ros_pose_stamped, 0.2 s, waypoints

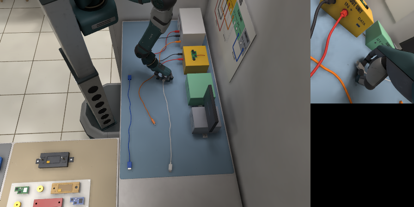R 262 -303 -1, -6 -13 -99, 66 -75 6, 4, tips 17 33 106, 18 60 108, 6 44 63. Base. Camera -171 -873 1076, 26 39 -88, 85 -53 1
pose: {position: {x: 0.2622, y: -0.3032, z: -0.0009}, orientation: {x: 0.934, y: 0.349, z: -0.049, w: 0.049}}
gripper: {position: 0.0037}
thumb: {thumb_x: 0.0171, thumb_y: 0.0334, thumb_z: 0.1060}
index: {index_x: 0.0184, index_y: 0.0602, index_z: 0.1078}
middle: {middle_x: 0.0064, middle_y: 0.0439, middle_z: 0.0632}
base: {forward: 0.0000, left: 0.0000, turn_left: 0.000}

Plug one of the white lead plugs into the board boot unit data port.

pose: {position: {x: 0.2627, y: -0.2961, z: -0.0021}, orientation: {x: 0.970, y: 0.239, z: 0.034, w: 0.018}}
gripper: {position: 0.0000}
thumb: {thumb_x: 0.0181, thumb_y: 0.0414, thumb_z: 0.1020}
index: {index_x: 0.0194, index_y: 0.0512, index_z: 0.1028}
middle: {middle_x: 0.0064, middle_y: 0.0447, middle_z: 0.0625}
